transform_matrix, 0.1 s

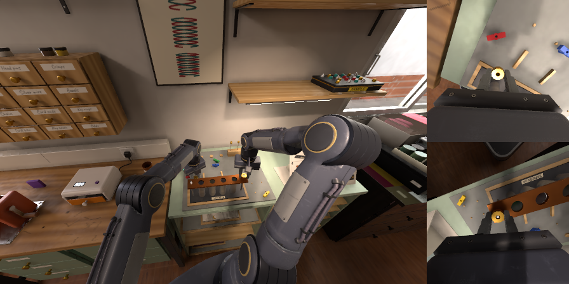R 369 -394 154, 0 0 -100, 59 81 0, 27. L 524 -193 84, 0 0 -100, 8 -100 0, 29. Base. Camera 48 -43 738, 68 -37 -63, -48 -88 0
right matrix: -0.811 0.586 -0.002 0.369 0.586 0.811 0.005 -0.394 0.005 0.003 -1.000 0.154; gripper: 0.027
left matrix: 0.997 0.082 0.002 0.524 0.082 -0.997 0.001 -0.193 0.002 -0.001 -1.000 0.084; gripper: 0.029
base: 0.000 0.000 0.000

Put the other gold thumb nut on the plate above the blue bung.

right matrix: -0.811 0.585 0.002 0.370 0.585 0.811 0.003 -0.396 0.000 0.003 -1.000 0.154; gripper: 0.021
left matrix: 0.929 0.369 0.001 0.525 0.369 -0.929 0.003 -0.192 0.002 -0.003 -1.000 0.120; gripper: 0.021
